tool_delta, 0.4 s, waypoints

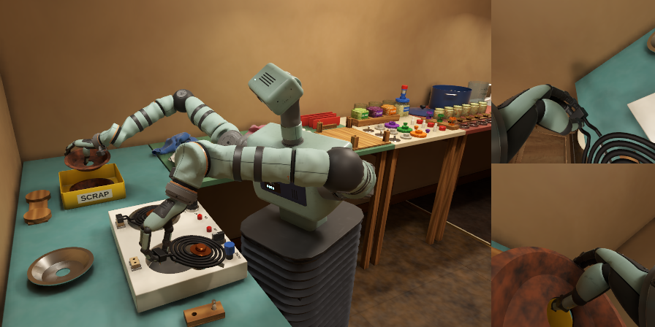R -650 524 1328, -49 87 7, -86 -50 12, 56, tips 12 1 105, 20 73 105, 6 65 105. L -171 450 635, 0 100 0, 68 -1 73, 13, tips 12 -30 104, 21 -55 105, 4 -55 106. Base. Camera 663, 0 37 93, 100 -1 0

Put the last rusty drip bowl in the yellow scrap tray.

R505473539516500500485t501514501i499490500m500496500 L500500499499500500487t503473486i499507498m501511497 B500500500
